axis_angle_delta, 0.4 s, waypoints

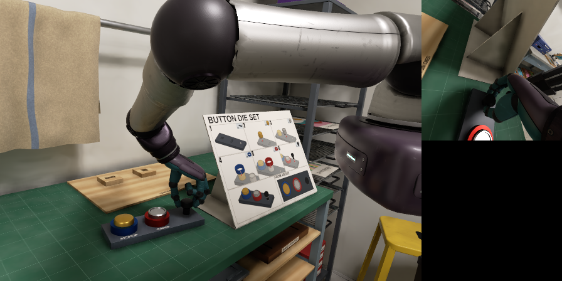R 457 -145 53, 0 1 -100, -84 -54 -1, 27, tips 15 26 125, 24 68 126, 6 68 125, -10 40 66, -21 39 59. Base. Camera 267 502 369, 21 -95 -22, -97 -23 7

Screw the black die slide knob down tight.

position: 0.0 0.1 0.1; rotation: -0.08 0.12 -0.99 6.4; gripper: 1.0; thumb: 0.1 1.4 -0.5; index: -0.1 -0.7 -0.2; middle: 0.0 -0.5 -0.3; ring: 0.0 0.0 -0.3; little: 0.1 0.0 -0.3
base: 0.0 0.0 0.0
